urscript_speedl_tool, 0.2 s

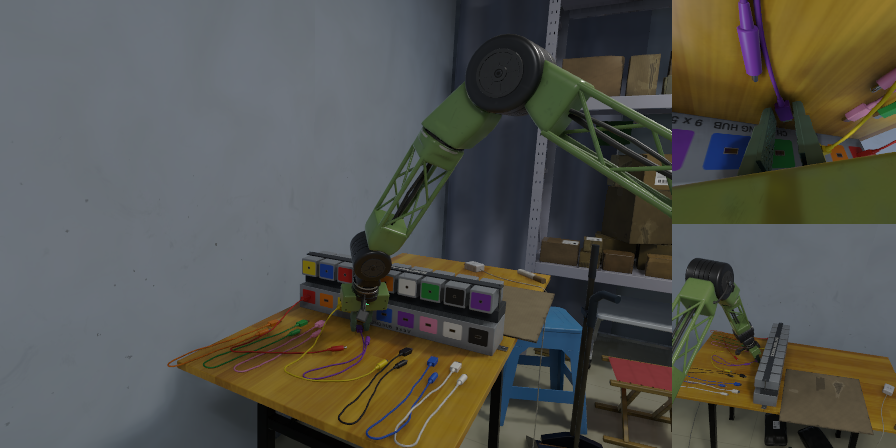R 67 468 1071, -6 91 41, -99 0 -15, 23. Base. Camera 472, 0 18 98, 100 -1 0

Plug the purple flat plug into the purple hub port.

speedl(in_tool([-0.003, 0.004, 0.003, 0.00, 0.00, 0.00]), a=5)
rq_move(231)
set_base([0.000, 0.000, 0.00])
